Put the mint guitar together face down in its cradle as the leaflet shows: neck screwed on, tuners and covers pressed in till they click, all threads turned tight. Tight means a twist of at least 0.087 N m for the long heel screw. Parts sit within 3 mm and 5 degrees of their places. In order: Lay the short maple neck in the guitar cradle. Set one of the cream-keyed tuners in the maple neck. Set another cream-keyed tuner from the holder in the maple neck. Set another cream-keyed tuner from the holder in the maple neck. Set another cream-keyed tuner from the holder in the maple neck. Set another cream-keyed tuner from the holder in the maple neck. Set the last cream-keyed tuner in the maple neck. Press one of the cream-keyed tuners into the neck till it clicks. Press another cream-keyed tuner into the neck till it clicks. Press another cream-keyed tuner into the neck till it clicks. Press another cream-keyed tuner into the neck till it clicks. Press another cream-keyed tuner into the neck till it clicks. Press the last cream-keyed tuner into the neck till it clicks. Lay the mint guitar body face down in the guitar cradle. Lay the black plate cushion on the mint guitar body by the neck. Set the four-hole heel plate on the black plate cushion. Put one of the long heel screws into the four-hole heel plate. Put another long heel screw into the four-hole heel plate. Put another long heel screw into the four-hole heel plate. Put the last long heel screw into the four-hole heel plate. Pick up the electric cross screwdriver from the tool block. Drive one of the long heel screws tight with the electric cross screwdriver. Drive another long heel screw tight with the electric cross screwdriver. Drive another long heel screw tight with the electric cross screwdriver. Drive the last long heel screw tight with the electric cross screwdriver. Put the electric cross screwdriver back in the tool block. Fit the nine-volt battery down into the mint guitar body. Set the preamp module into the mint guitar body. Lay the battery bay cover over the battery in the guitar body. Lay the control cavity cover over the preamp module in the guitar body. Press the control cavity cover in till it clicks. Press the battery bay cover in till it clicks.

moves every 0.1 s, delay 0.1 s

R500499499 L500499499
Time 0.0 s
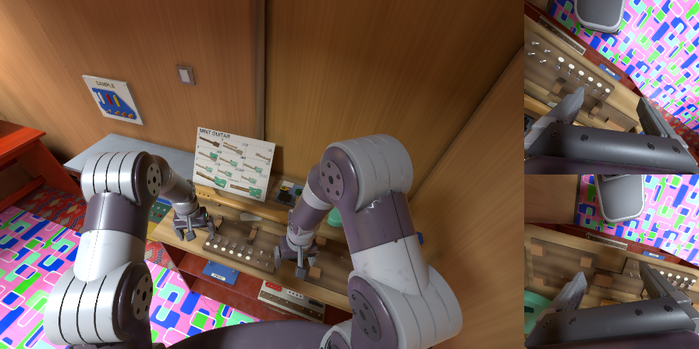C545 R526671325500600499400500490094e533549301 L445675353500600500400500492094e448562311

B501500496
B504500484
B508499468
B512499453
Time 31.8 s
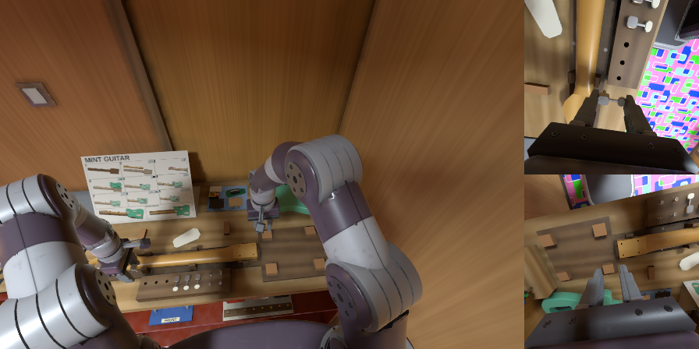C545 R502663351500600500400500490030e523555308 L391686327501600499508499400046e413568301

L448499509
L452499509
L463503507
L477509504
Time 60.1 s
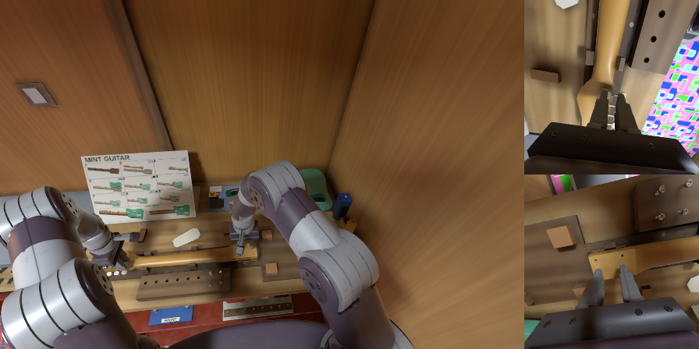C545 R487693351500600500400500490030e508576319 L381692336500600500508500400014e408578305

R500510499 L501501505
R501508498 L501501504
R501506499 L501501502
R501505500 L501502500
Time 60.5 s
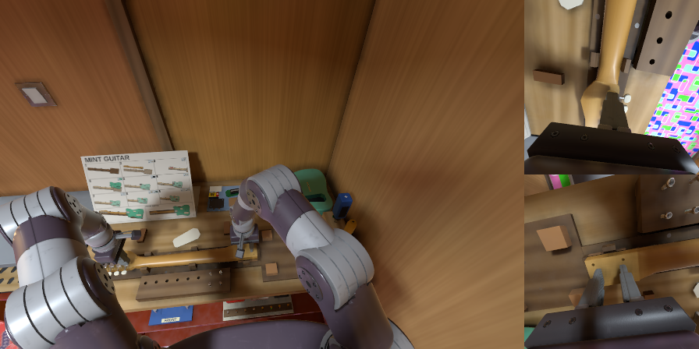C545 R486698351500600500400500490030e507580320 L381693338500600500508500400000e408579306

R501503500 L500507499
L500513500
L501512500
hold
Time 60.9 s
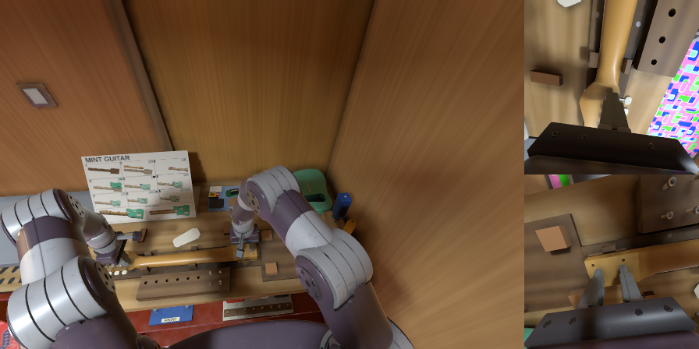C545 R486698352500600500400500490029e506582322 L380695339500600500508500400000e407582308

L501503500
L499495500
L489493499
L480495498
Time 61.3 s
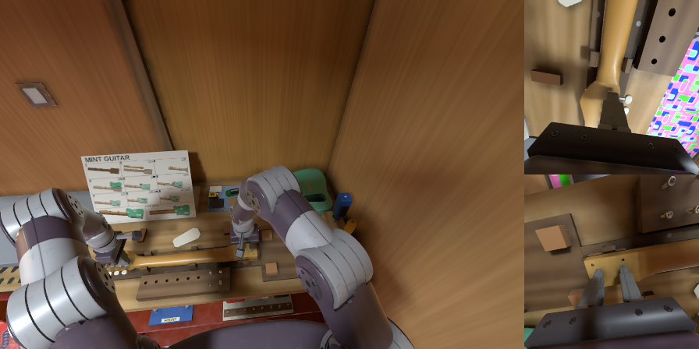C545 R486698351500600500400500490030e507581321 L379694339500600500508500400000e408581307

L486505498
L496512499
L501511500
L501511499
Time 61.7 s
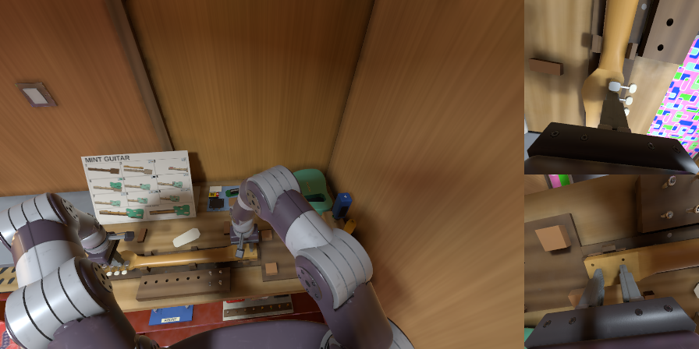C545 R486698352500600500400500490030e506581322 L374695339500600500508500400000e404583307

L501503499
L499495499
L489493498
L481495497
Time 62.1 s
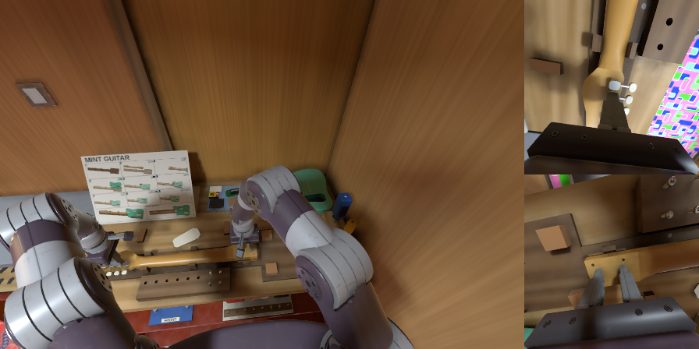C545 R486698351500600500400500490029e507581321 L374695338500600500508500400000e404583306

L486505497
L495512499
L500511500
hold
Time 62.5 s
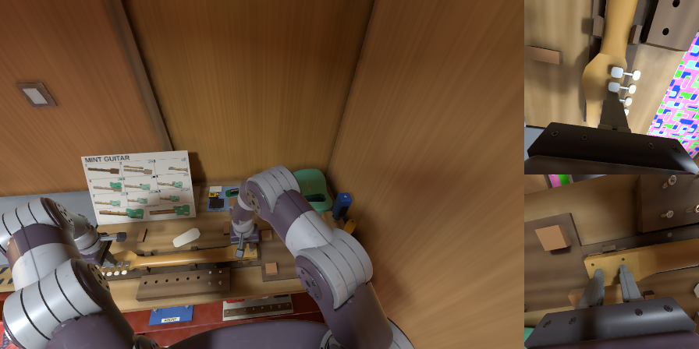C545 R486698352500600500400500490029e506581322 L368695338500600500508500400000e400586306

R500504499 L500503500
L498495500
L488493499
L480496498
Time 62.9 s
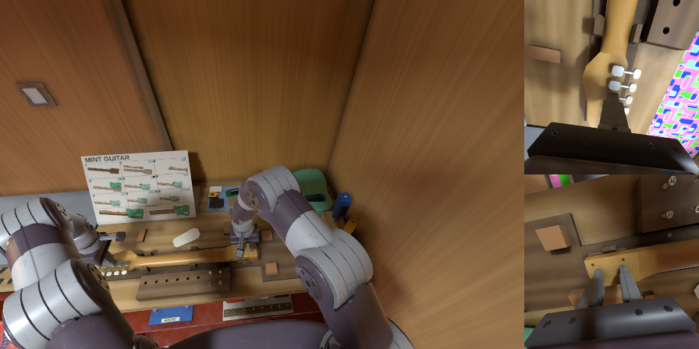C545 R486698351500600500400500490030e507581321 L367694338500600500508500400000e401585305

L486505498
L496512498
L500511499
hold
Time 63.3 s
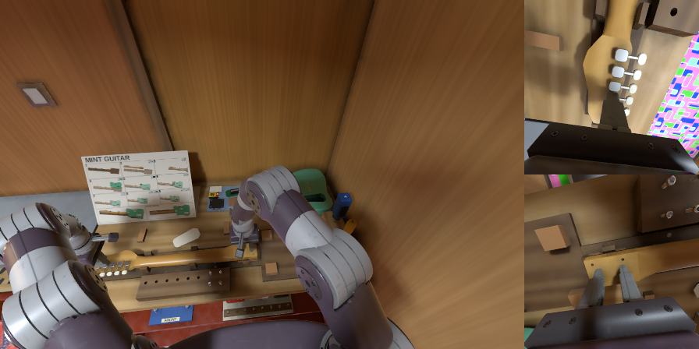C545 R486698352500600500400500490029e506582322 L361695338500600500508500400000e398588305

L501503499
L499495499
L489493498
L481495498
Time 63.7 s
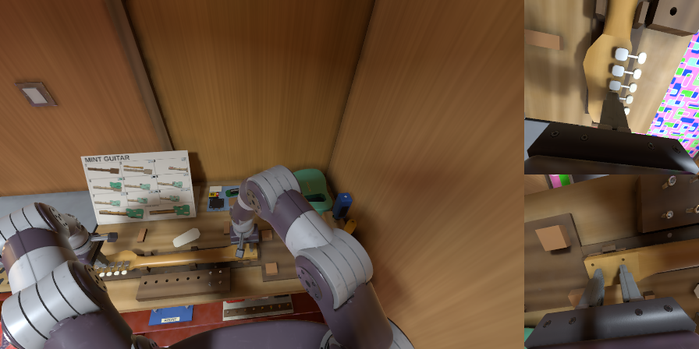C545 R486698351500600500400500490030e507581321 L361694337500600500508500400000e398588304

L486505498
L495512499
L500511500
hold
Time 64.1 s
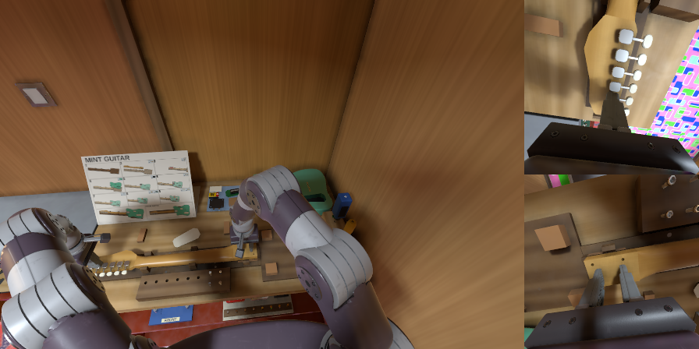C545 R486698352500600500400500490029e506581322 L355695337500600500508500400000e395591304

L500503499
L498495499
L489493498
L481495498
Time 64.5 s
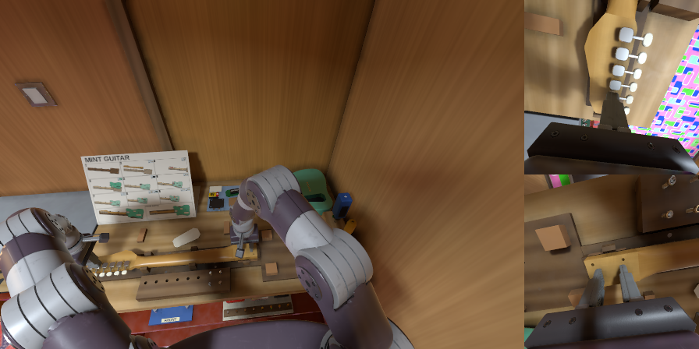C545 R486698351500600500400500490030e507581321 L355694337500600500508500400000e395591303

L486505498
L495512499
L501511500
hold
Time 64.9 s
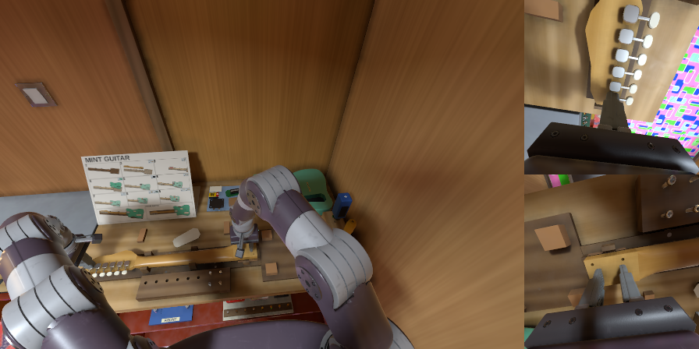C545 R486698352500600500400500490029e506581322 L349695337500600500508500400000e392594303

L500503500
R501502498 L500494500
R501495498 L501485500
R501485498 L502479499
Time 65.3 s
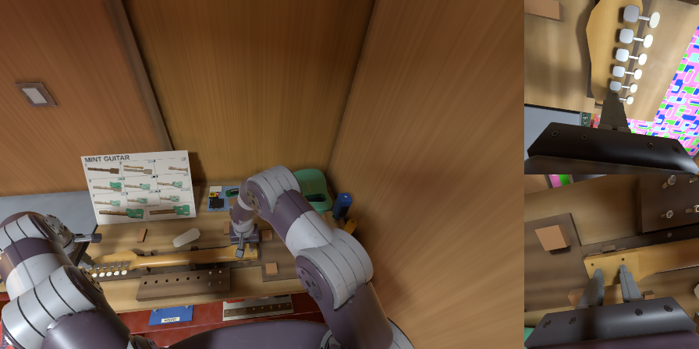C545 R486698351500600500400500490030e507581321 L350695336500600500508500400000e393594302

R502476499 L503479498
R502473499 L502483498
R501479499 L501490499
R501486499
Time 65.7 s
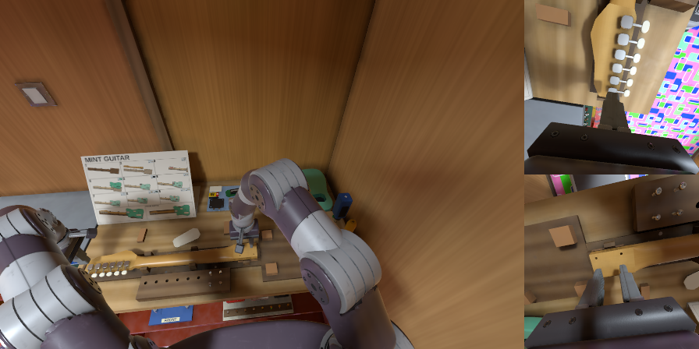C545 R486688351500600501400500490030e509575318 L350686336500600500508500400000e394588301

R501493500
hold
hold
hold
B496499500
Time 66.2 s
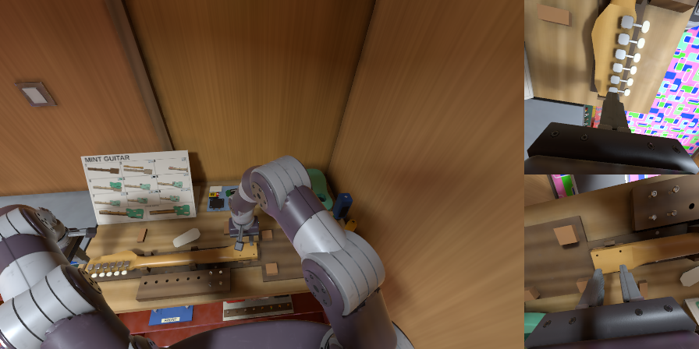C545 R487686351500600500400500490030e510572317 L350686336500600500508500400000e394587301

B484496500
B469492500
B459489500
B458488501
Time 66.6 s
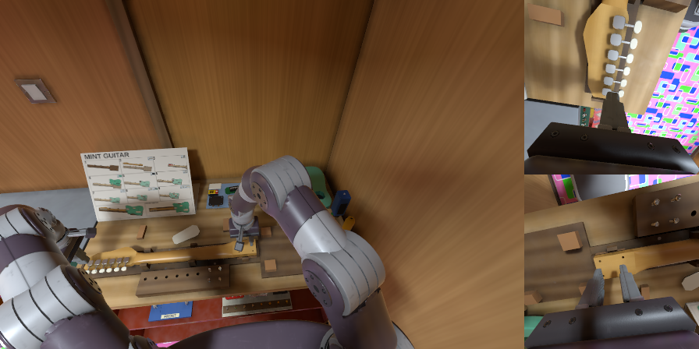C545 R487687349500600500400500490030e511572314 L351687334500600499508499400000e396587297

B466490501
B482495500
hold
hold
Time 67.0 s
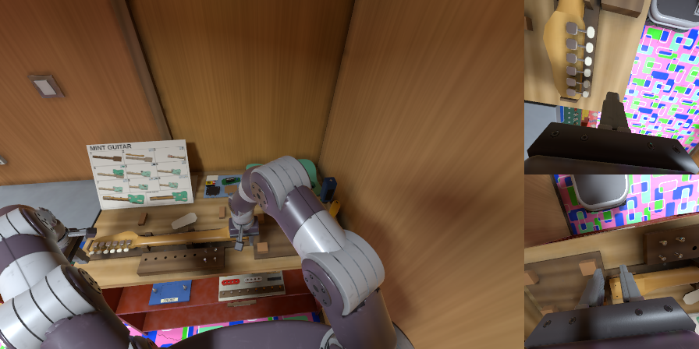C544 R486685353500600501400500490030e508572321 L349685338500600501508501400000e393588304

hold
R502498497
hold
hold
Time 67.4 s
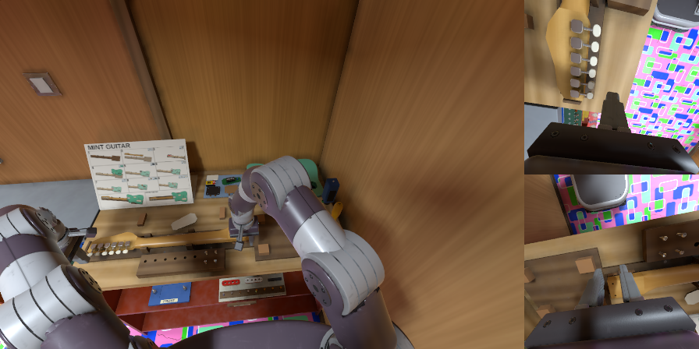C545 R487686351500600500400500490030e510572316 L350687336500600500508500400000e395587300

hold
hold
hold
hold
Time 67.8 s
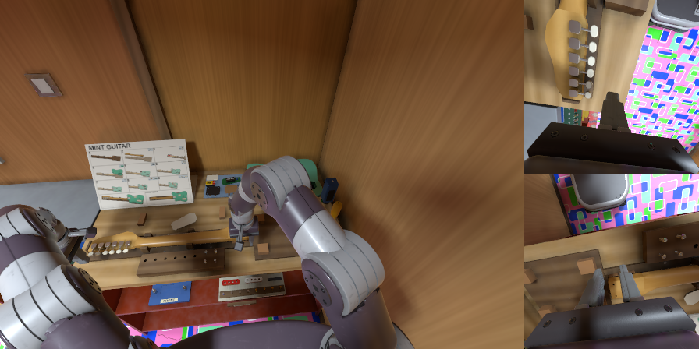C545 R487686351500600500400500490030e510572317 L350686336500600500508500400000e394588301

hold
hold
hold
hold
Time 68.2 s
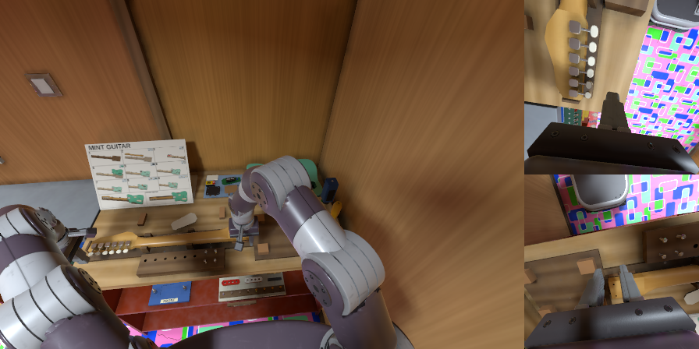C545 R487686351500600500400500490030e510572317 L350686336500600500508500400000e394587301

hold
hold
R508496509507493503534 L503487500500501501540
R515492521514485506500 L507477502501504501540
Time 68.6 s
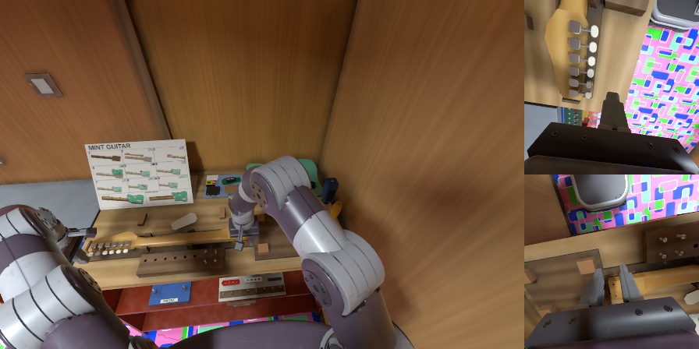C545 R487686351500600501401500489030e510572317 L350686336500600500508500400000e394588301

R521489530519479506500 L517478508503512503540
R522490531522477505500 L526487512503519505540
R516492524518482503500 L524493512503518505540
R512495516512490500500 L518496509502513503514
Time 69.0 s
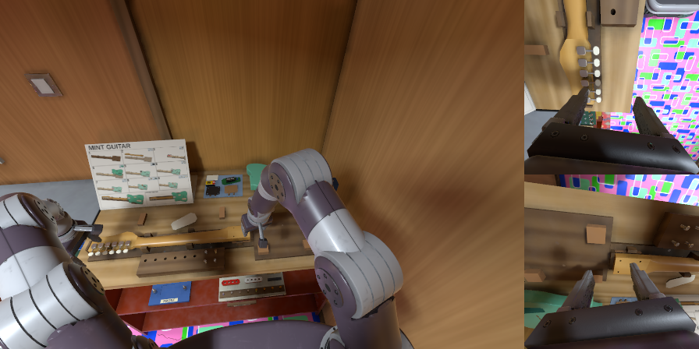C545 R495682364487595527409499459064e517568317 L357678340495600504488503401092e400579301

R509497512509493499500 L514497507502511502500
R508497510508494499500 L515497507502511503500
R509497510508494499500 L515496507502511503500
R509497510509494499500 L516496507502511503500
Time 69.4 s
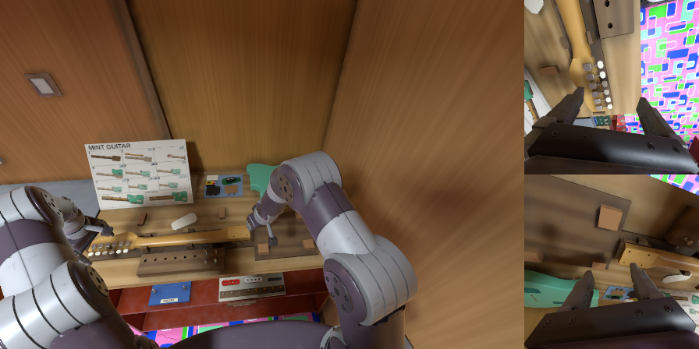C545 R498681369484591537414505450064e522568316 L364678344491599508471505404094e405574301

R509497511510493498500 L525495512503518505500
R511497513511492497500 L536493520505528508500
R514497518515490495500 L544493524505533510500
R517497522519487494500 L546494525505534511500
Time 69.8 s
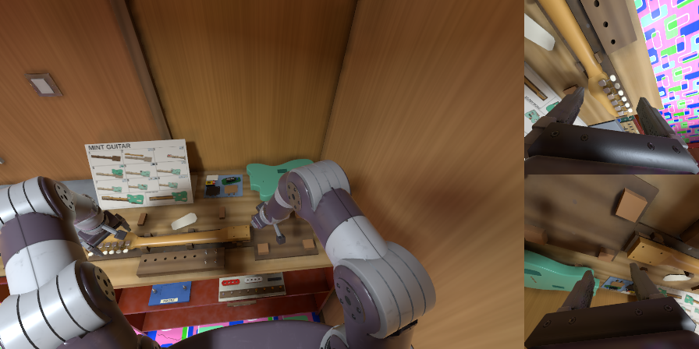C545 R502681375482585549421516441064e525571314 L376676351486598517441506419094e412570302

R521498526523486490500 L546495525506535511500
R523499530526485487500 L546495525506534511500
R524501531528485483500 L545495525506533512500
R525503531528487481500 L547496525506534513500
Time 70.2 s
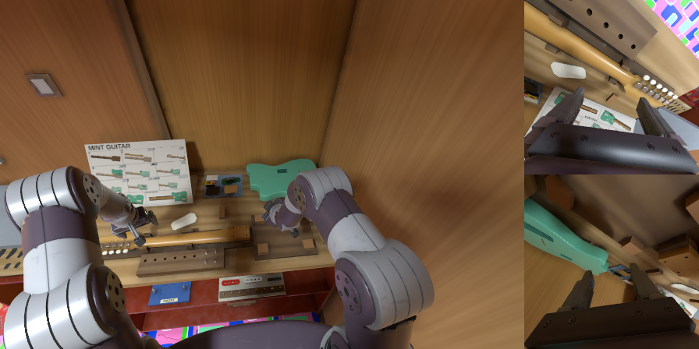C545 R510680387481568571440549437064e529577317 L395674362483593533409498459094e424565304

R525505530527492478500 L548497526506534514500
R524505528526497475500 L549498527507533514500e523502510
R524506526524501473500 L550499527507532515500
R524508524522504472500 L550499527508532516500
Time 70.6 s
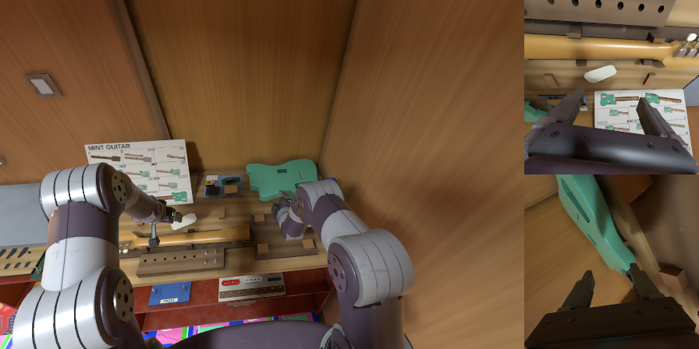C545 R520683400491542591470586458064e531592323 L415673373485585550402479506094e433565306

R522508521519505476500 L551500527508532516500
R517507516515505481500 L551500527509532516500
R510504509510503488500 L551501527510531516500
R504502503 L552502527511530517500
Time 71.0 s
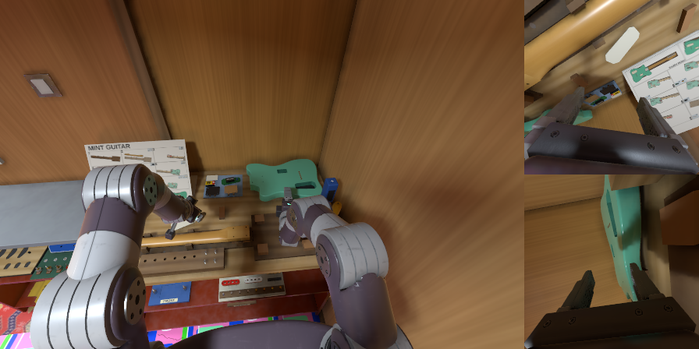C545 R528686408506520598498598480064e530610327 L433673383491577564420457541094e444569311

L552503526512530516500
L554504527513531515500
L553504527514531511500
R499499499 L553504526515533507500
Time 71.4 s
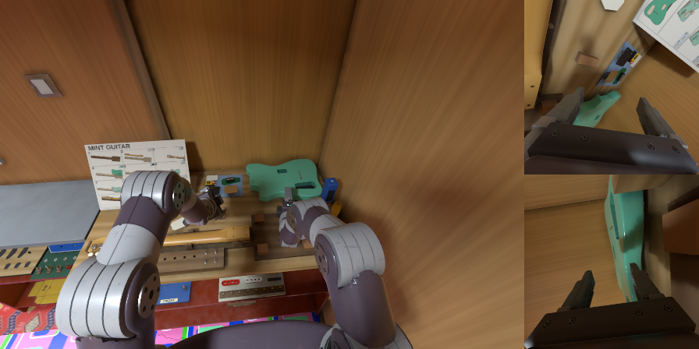C545 R529687409508516598502599483064e530613328 L459675397509562578462430561094e452577316

L551505523516533505500
L550506521518532505500
L549506520519530506500
Re496494519 L549506521520529507500
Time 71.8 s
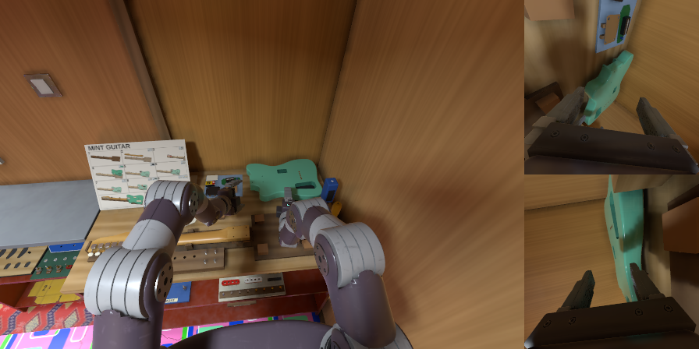C545 R529687409508517598501599483064e530613327 L479678405538548579493416554094e455590323

Re493491533 L541506517519524507500
L532506513516518507500
L519504508511511505500
L507500502
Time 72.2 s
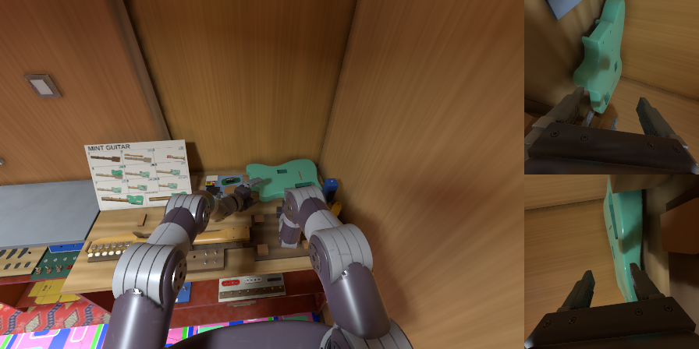C545 R529687408508517598501599483064e528611335 L498682413562532571520405526094e458607327

hold
hold
hold
L499500500
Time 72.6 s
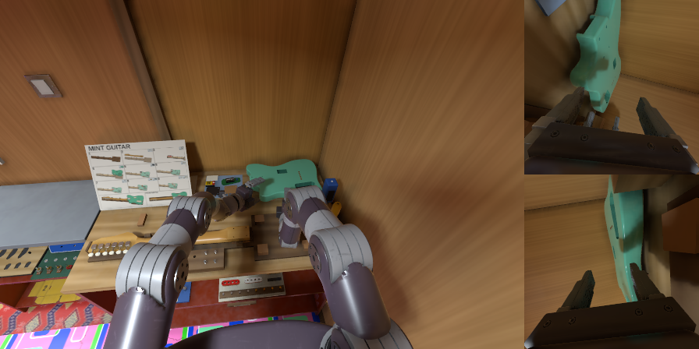C545 R529687409508516598501599483064e528611336 L499681414563531571521405523094e458610328

L499500500
R499498500 L498500500
hold
hold
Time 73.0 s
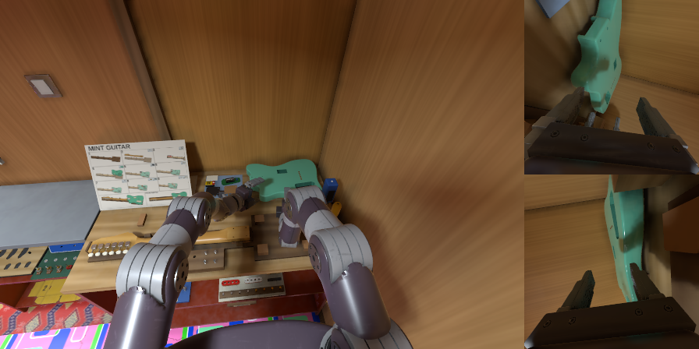C545 R529687409508516598501599483064e528611336 L499682414563531571521405523094e458610328

hold
R500502503 L500509503
R501505507 L501520507
R501508509 L501527508500499500500
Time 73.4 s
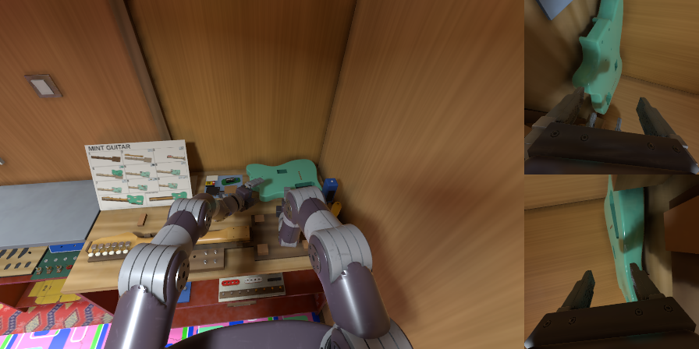C545 R529688411508516598501599483064e528611336 L499685415563531571521405523094e458612329

R501507509 L502526508
R501506509500501500500 L502523505
R501506508 L502517503
R500506508 L505509505
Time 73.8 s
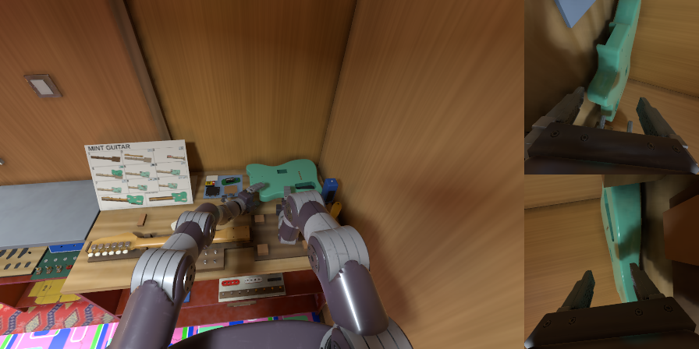C545 R529691415508516598501599483064e529616336 L500695418563531572520405523094e458626329

R500506507 L509503509
R500503504 L511500511
L510498510
L506494506
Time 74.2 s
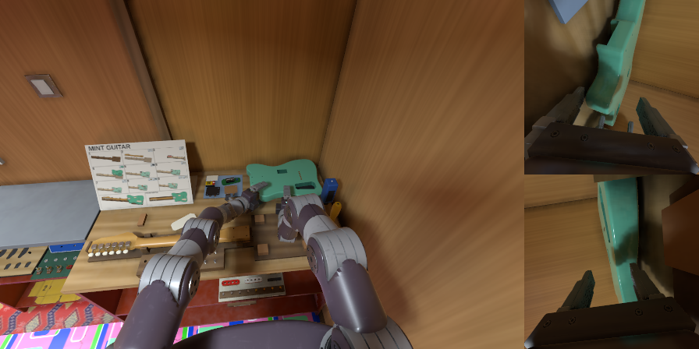C545 R529693418508516598501599483064e530619337 L503697423562531572521405523094e460633329

L502490502
R500499499 L501484501
L501480501501500499500
L501481500
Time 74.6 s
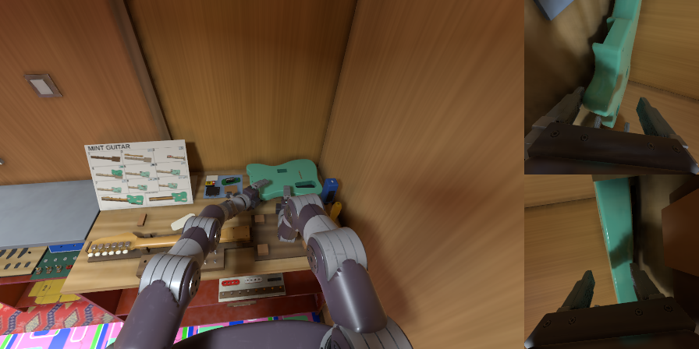C545 R529694418508517598501599483064e530619336 L504694424562532572521405524094e461632328

L501482500
L501487500
hold
hold
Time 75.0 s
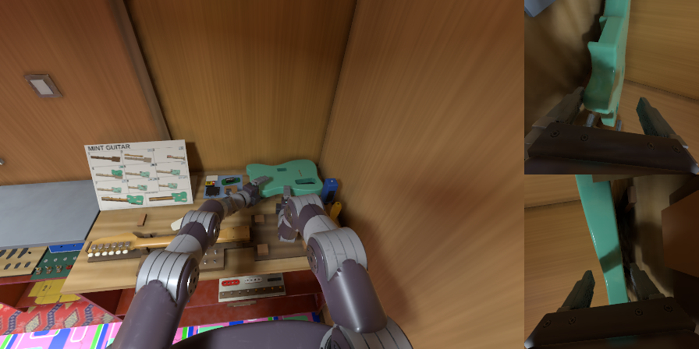C545 R529694418508517598501599483064e530619336 L504690424562532572521405525094e461627329

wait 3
R501498498
hold
R500499498
hold
hold
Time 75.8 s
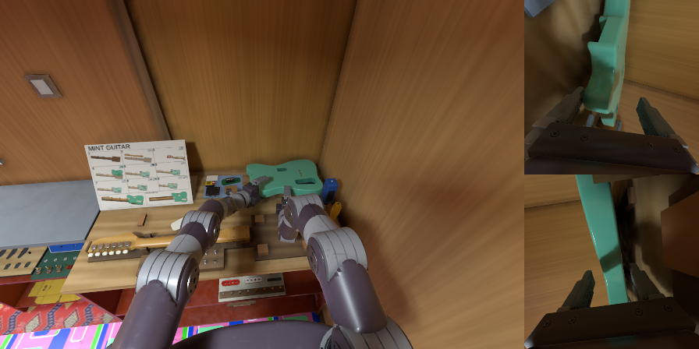C545 R530694417508517598501599483064e530619337 L504690424562532572521405525094e461627329

R501500509
R502501519
R503502523
R502502522500500499500
